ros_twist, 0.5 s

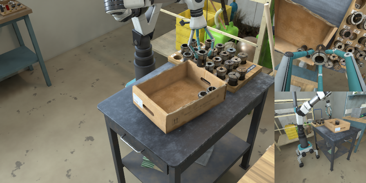R 597 -146 988, 22 -1 -98, 20 98 3, 48, tips 0 -30 199, 24 13 199, -29 17 199. Base. Camera 1325 -1201 1771, -60 50 -62, 68 73 -8

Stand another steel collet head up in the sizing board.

twist: {linear: {x: -0.113, y: 0.214, z: -0.003}, angular: {x: 0.01, y: 0.03, z: -0.41}}
gripper: {position: 0.033}
thumb: {thumb_x: 0.000, thumb_y: 0.000, thumb_z: 0.000}
index: {index_x: 0.000, index_y: 0.000, index_z: 0.000}
middle: {middle_x: -0.003, middle_y: -0.003, middle_z: 0.000}
cmd_vel: {linear: {x: 0.000, y: 0.000}, angular: {z: 0.000}}
